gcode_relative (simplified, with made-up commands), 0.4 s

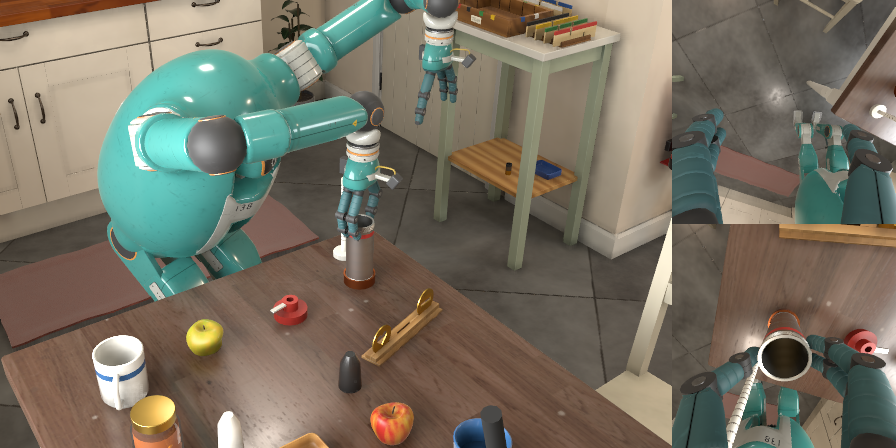R 466 -95 131, -1 -1 -100, 0 -100 1, 48, tips 0 -33 145, 12 32 146, -12 32 146. L 439 271 240, 0 0 -100, 0 -100 0, 126, tips 0 75 145, 12 -74 147, -12 -74 147. Base. Camera 1125 -1238 922, -45 73 -51, 85 53 0

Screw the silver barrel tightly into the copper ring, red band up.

T1 G91 G1 X0.4 Y-0.6 Z0.4 A0.0 B0.0 C1.5 S58.5
T1 M100 (thumb) 0.0 -6.2 0.0
T1 M100 (index) 0.0 6.9 0.1
T1 M100 (middle) 0.0 5.9 0.1
